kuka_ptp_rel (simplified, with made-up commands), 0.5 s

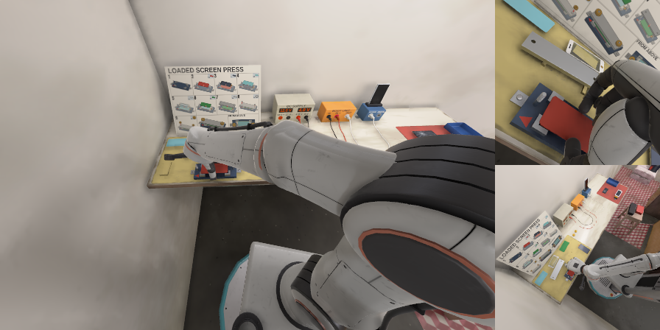R joints -55 2 120 -51 44 57, 419 391 22, -3 -2 -100, 97 24 -3, 27, tips 23 33 155, 24 100 156, 9 63 93, -14 59 83, -30 58 75. Torso joints 388. Base. Camera 16 172 588, 62 12 -78, 18 -98 0

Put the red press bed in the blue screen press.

PTP_REL {A1 -0.91, A2 -0.43, A3 2.38, A4 -5.19, A5 -2.14, A6 6.99}
GRIP(12.1)
